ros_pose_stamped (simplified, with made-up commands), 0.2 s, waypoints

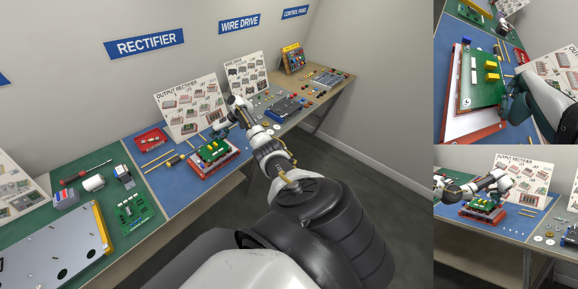R 507 -447 80, 5 7 -100, 57 82 9, 6, tips 18 32 107, 18 63 108, 6 43 74, -10 40 66, -21 40 58. Base. Head -40 48. Camera 52 -57 699, 51 -43 -74, -64 -77 0
pose: {position: {x: 0.5074, y: -0.4473, z: 0.0797}, orientation: {x: 0.298, y: 0.954, z: 0.040, w: 0.015}}
gripper: {position: 0.0063}
thumb: {thumb_x: 0.0177, thumb_y: 0.0318, thumb_z: 0.1066}
index: {index_x: 0.0183, index_y: 0.0626, index_z: 0.1078}
middle: {middle_x: 0.0063, middle_y: 0.0435, middle_z: 0.0740}
ring: {ring_x: -0.0100, ring_y: 0.0404, ring_z: 0.0661}
little: {little_x: -0.0213, little_y: 0.0398, little_z: 0.0585}
base: {forward: 0.0000, left: 0.0000, turn_left: 0.000}
head: {pan: -0.696, tilt: 0.835}

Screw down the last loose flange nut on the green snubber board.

pose: {position: {x: 0.5081, y: -0.4448, z: 0.0793}, orientation: {x: 0.251, y: 0.967, z: 0.043, w: 0.008}}
gripper: {position: 0.0070}
thumb: {thumb_x: 0.0176, thumb_y: 0.0315, thumb_z: 0.1069}
index: {index_x: 0.0183, index_y: 0.0625, index_z: 0.1078}
middle: {middle_x: 0.0063, middle_y: 0.0436, middle_z: 0.0734}
ring: {ring_x: -0.0100, ring_y: 0.0406, ring_z: 0.0655}
little: {little_x: -0.0214, little_y: 0.0388, little_z: 0.0594}
base: {forward: -0.0001, left: 0.0000, turn_left: 0.000}
